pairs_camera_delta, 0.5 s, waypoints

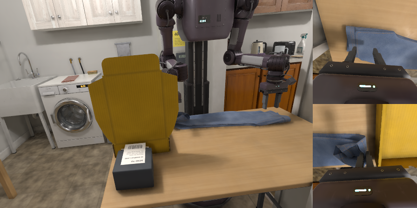R 73 61 900, 9 93 35, -99 12 -7, 6. L 568 9 869, 8 93 35, -99 11 -5, 50. Base. Camera 436, -8 -93 -35

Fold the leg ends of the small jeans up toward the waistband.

R: position x=+20 y=-23 z=-9 rotation rx=+0.8 ry=+3.0 rz=-3.5 grip=+1 | L: position x=+0 y=+0 z=+0 | base forward=+0 left=+0 turn_left=+0.0
